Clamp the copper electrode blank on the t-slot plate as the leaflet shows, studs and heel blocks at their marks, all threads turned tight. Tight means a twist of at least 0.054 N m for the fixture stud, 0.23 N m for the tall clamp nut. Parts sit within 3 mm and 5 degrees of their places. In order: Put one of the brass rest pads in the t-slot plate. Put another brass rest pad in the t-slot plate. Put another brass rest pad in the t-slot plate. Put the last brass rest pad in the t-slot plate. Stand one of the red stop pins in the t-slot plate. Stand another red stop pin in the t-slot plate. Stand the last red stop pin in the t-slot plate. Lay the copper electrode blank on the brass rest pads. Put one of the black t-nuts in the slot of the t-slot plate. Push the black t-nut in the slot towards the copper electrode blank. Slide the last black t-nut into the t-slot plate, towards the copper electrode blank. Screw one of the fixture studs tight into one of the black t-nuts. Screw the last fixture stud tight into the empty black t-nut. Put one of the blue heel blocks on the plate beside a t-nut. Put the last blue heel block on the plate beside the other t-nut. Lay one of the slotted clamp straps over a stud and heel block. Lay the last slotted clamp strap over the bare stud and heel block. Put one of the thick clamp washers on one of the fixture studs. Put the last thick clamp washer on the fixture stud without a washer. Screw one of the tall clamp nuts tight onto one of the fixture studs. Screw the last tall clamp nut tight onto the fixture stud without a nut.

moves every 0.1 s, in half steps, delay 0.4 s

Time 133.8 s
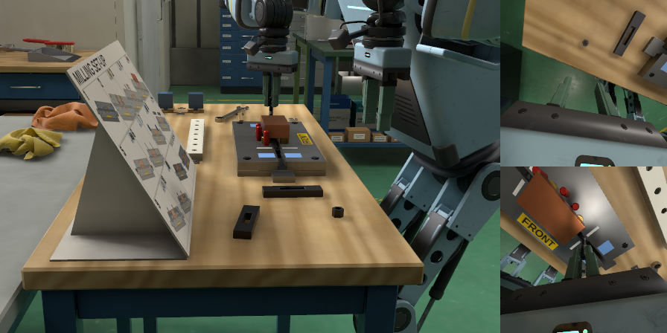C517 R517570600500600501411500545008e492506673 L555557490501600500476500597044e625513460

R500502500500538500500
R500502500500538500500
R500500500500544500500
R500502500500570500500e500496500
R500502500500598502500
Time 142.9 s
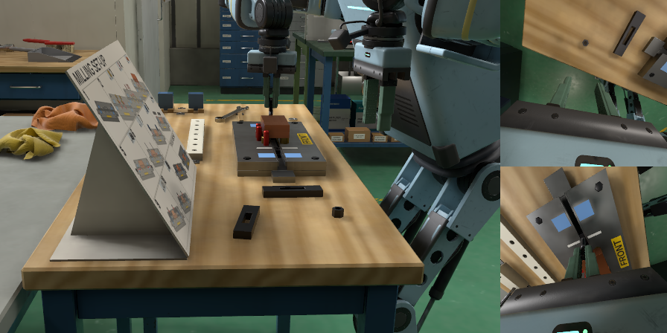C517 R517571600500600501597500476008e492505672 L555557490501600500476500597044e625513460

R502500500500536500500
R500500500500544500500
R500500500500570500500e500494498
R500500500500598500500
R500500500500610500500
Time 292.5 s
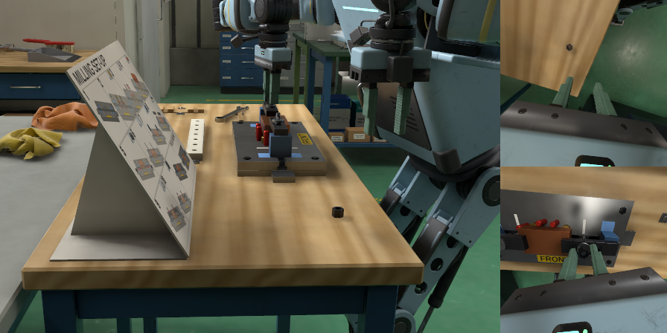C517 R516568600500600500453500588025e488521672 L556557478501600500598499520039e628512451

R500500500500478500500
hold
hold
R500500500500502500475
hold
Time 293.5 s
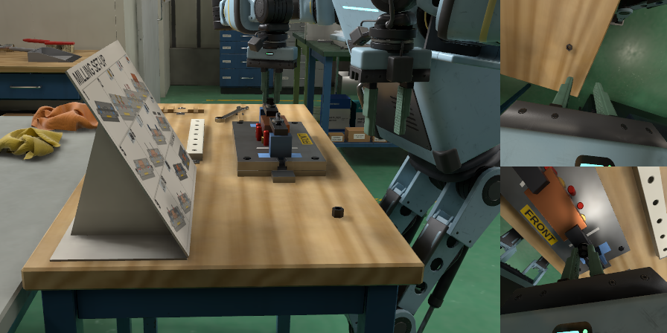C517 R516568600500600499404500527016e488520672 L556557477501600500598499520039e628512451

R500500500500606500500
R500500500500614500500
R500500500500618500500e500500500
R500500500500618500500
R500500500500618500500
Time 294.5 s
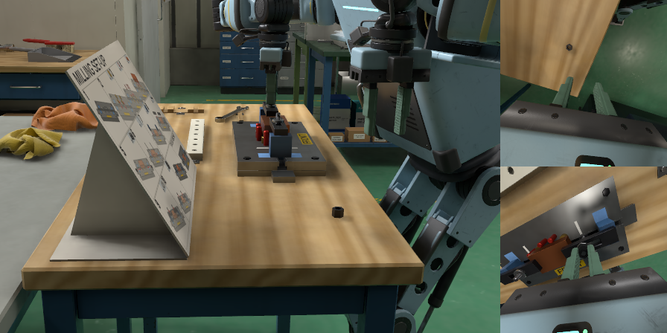C517 R516568600500600500523500597016e488521672 L556557477501600500598499520039e628512451

R500500500500618500500e500500500
R500500500500618500500
R500500500500618500500
R500500500500618500500
R500500500502618500500e500500496
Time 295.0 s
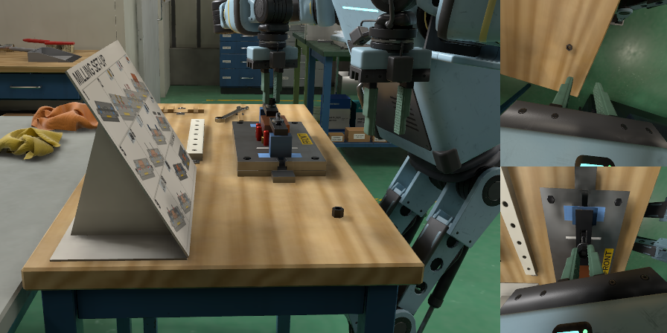C517 R516568600500600499597500522016e488522672 L556557478501600500598499520039e628512451

R500500500502618500500
R500500500500618500500
R500500500500618502500
R500500500502618500500e498500496
R498500498502616500500
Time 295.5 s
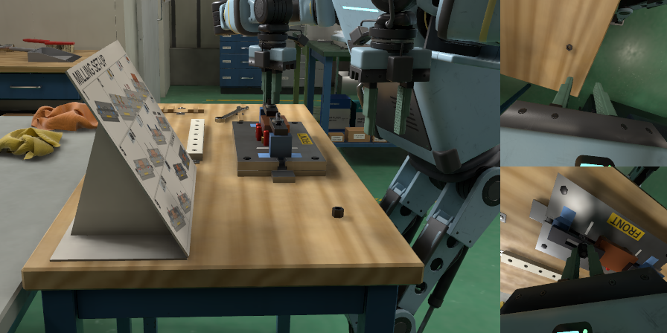C517 R516568600500600500563499422016e488523672 L556556477500600500598499520039e628512451

R500500500500612500500
R500500500500600500500
R500500500500562500500
hold
hold
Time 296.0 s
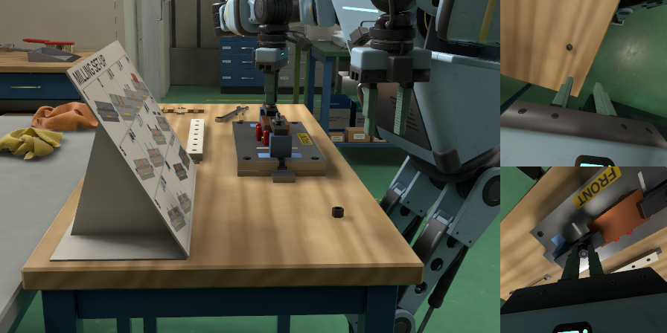C517 R516568600500600500459500409016e488524672 L556557477501600500598499520039e627512451

hold
R500500500500500500510
R500500500500500500509
hold
hold
R500500500500476500500
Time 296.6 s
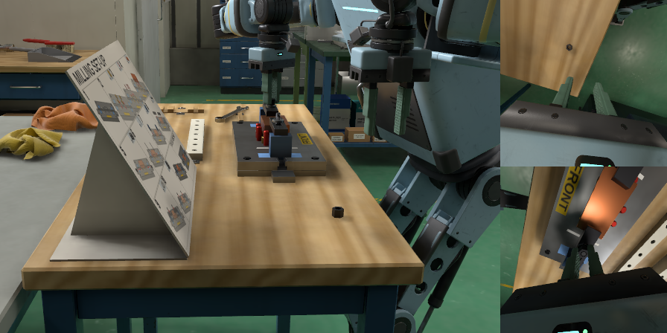C517 R516568600500600500429500430016e488525671 L556557477501600500598499520039e627512451

R500500500500436500500e500492502
R500500500500404500500e498468504
R500500500500388500500e496464504
R500500500500384500500
R500500500500382500500
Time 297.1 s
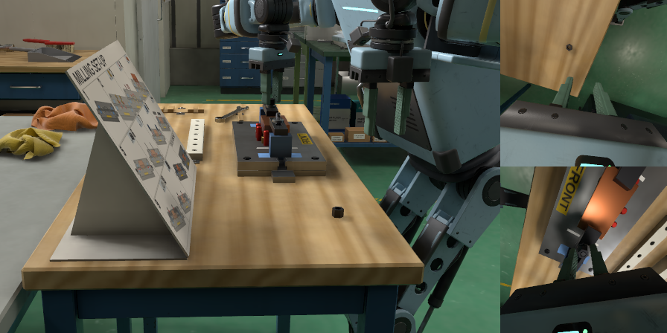C517 R516568600500600500434500425025e488525671 L556557477501600500598499520039e627512451

R498498500498382500500e502492500
R500500500498382500500
R500500500500382500500
R500500500500382500500
R500500500500382500500e500494500
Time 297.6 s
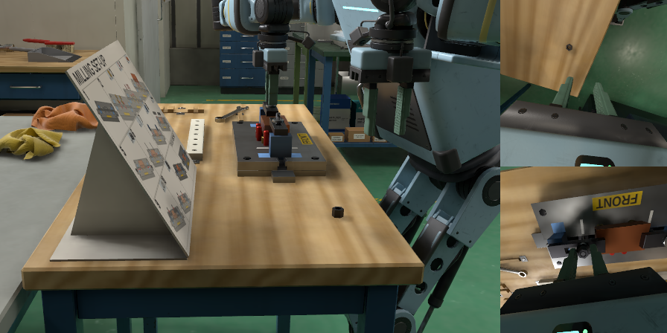C517 R516568600500600500529500404025e487520672 L556557477501600500598499520039e627512451

R500500500500382500500
R500500500500382500500
R500500500500384500500
R500500500500382500500e498494504
R500500500500382500500
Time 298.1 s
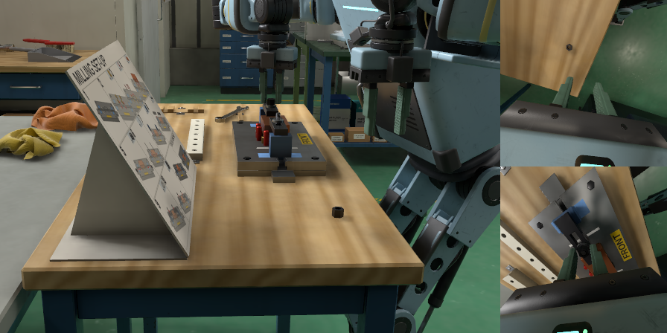C517 R516568600500600500596500473025e487519672 L556557477501600500598499520039e628512451

R500500500500382500500
R500500500500382500500e500494500
R500500500500382500500
R500498500500382500500
R500500500500384500500
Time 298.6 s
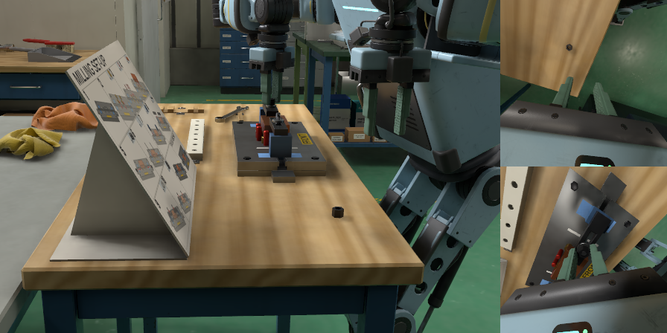C517 R516568600500600500567500574025e487518672 L556557478501600501598499520039e627512451

R500500500500382500500e500494500
R500500500500386500500
R500500500500390500500
R500500500500418500500
R500500500500462500500
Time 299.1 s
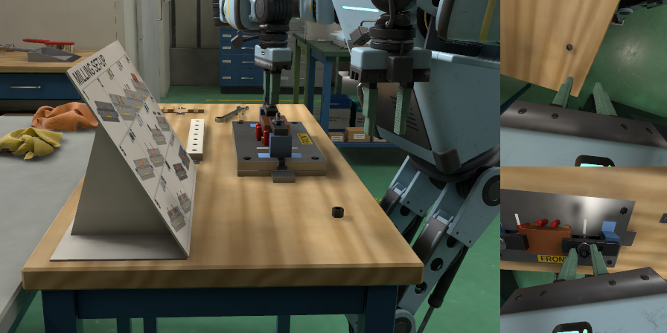C517 R516568600500600499453501588025e487518672 L556557477501600500598499520039e628512451

hold
hold
R500500500502500500475
hold
R500500500500500500500
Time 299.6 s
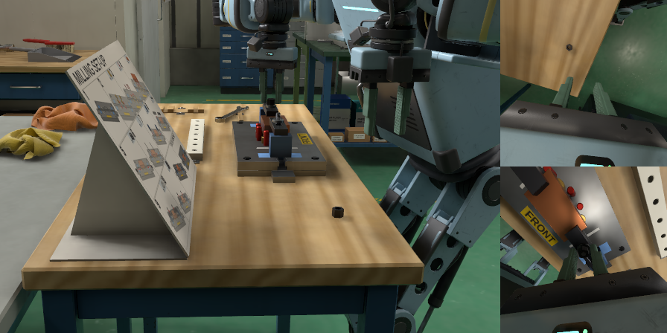C517 R516568600500600499404500528025e487517672 L556557477501600500598499520039e628512451

hold
R500500500500508500500
R500500500500544500500
R500500500500582500500e500496502
R500500500500604500500
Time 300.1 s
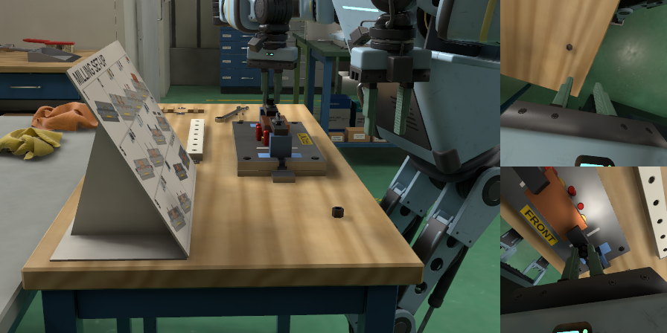C517 R516568600500600500404500527016e487517672 L556557477501600500598499520039e628512451

R500500500500614500500
R500500500500618500500
R500500500500618500500e500500500
R500500500500618500500
R500500500500618500500
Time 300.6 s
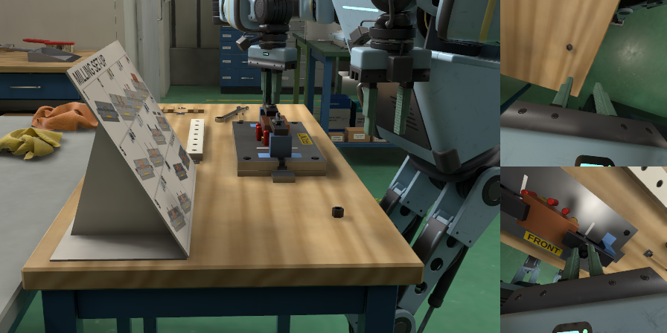C517 R516568600500600500430500572016e487517672 L556557477501600500598499520039e628512451

R500500500500618500500
R500500498500618500500e500500500
R500502498500618500500
R500502498500618500500
R500502500500618500500e500502502
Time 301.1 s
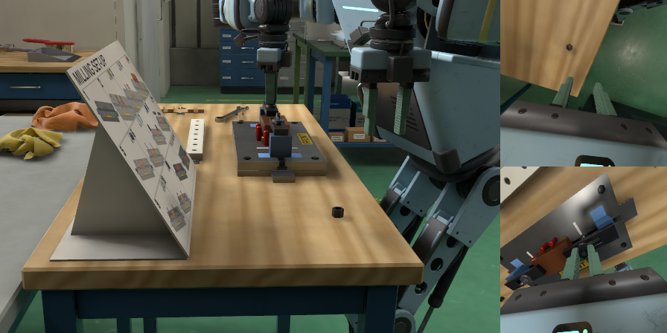C517 R516568600500600500523500597016e487518672 L556557478501600500598499520039e628512451

R500502500498618502500
R500502500500618502500
R500500500500618500500
R500500500500618500500e500500500
R500502500500618500500
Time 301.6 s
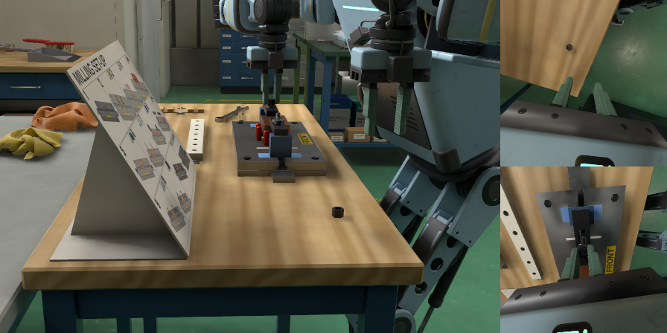C517 R516568600500600500597500522016e487519672 L556557478501600500598499520039e628512451

R500502500500618500500
R498500500500618502500
R498500500500618500500e502500496
R498502500500618500500
R498502500500612500500
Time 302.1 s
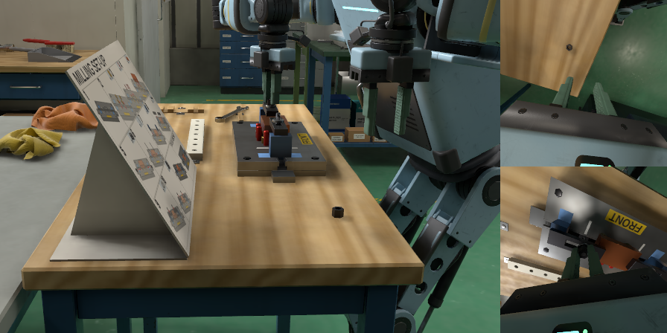C517 R516568600500600500554499416016e487520672 L556557478501600500598499520039e627512451

R500500500502598502500
R500500500502560502500
R498500500500522500500
Re500494504
hold
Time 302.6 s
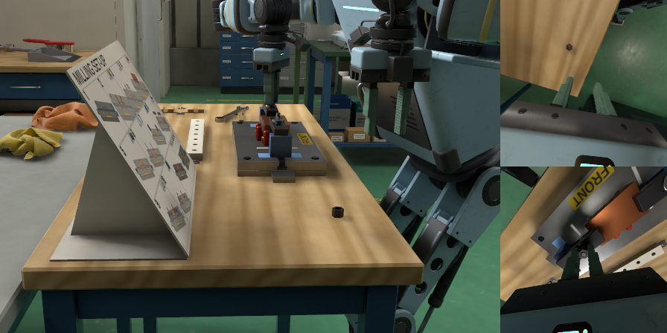C517 R516568600501600499450500413016e488521672 L556557477501600500598499520039e628512451

hold
R500500500500500502510
R500500500500500502509
hold
hold
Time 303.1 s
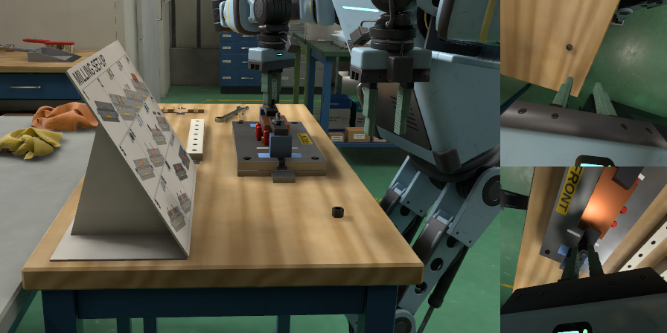C517 R516568600501600500429500430016e488521672 L556557478501600500598499520039e628512451

hold
hold
R500500500500492500500
R500500500500456500500
R500500500500416500500
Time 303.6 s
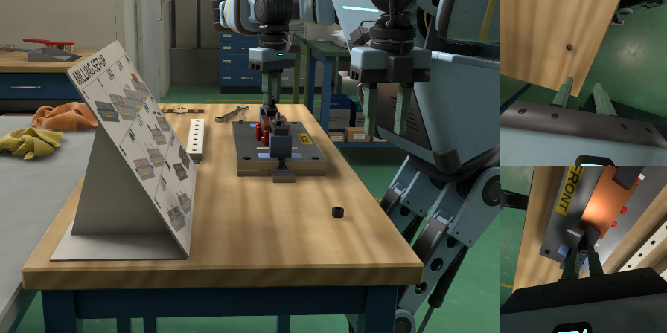C517 R516568600500600500429500430020e488521672 L556557477501600500598499520039e628512451

R500502500500394500500e500494500
R500502500500386500500
R500500500500384500500
R500500500500382500500
R500500500500382500500e498492504
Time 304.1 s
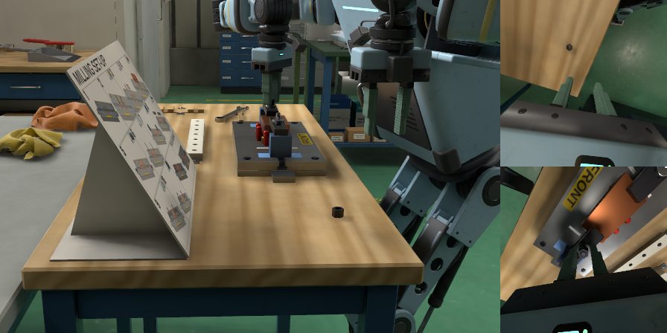C517 R516568600500600500456500410025e488521672 L556557477501600500598499520039e628512451

R500500500500382500500
R500498500500382500500
R500498500500382500500
R500500500500382500500e500494502
R500502500500382500500
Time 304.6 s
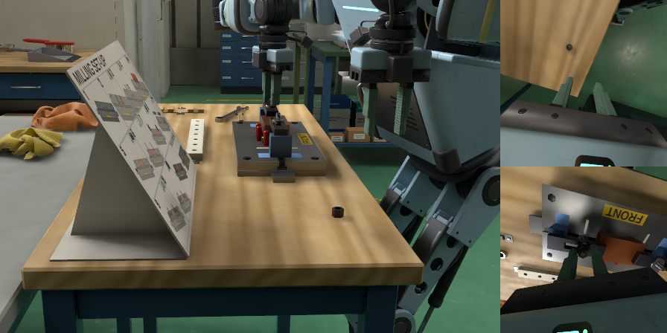C517 R516569600500600500559500419025e487520672 L556557478501600500598499520039e628512451

R500500500500382498500
R500500500500382498500
R500500500500382500500e498492504
R500500500500384500500
R500500500500382500500
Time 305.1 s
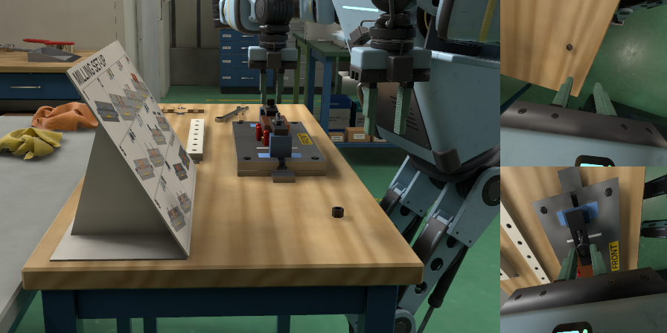C517 R516568600499600500598501518025e487519672 L556557477501600500598499520039e628512451

R500500500500382500500
R500500500500382500500e500494502
R500500500500382500500
R500500500500382500500
R500500500500384500500
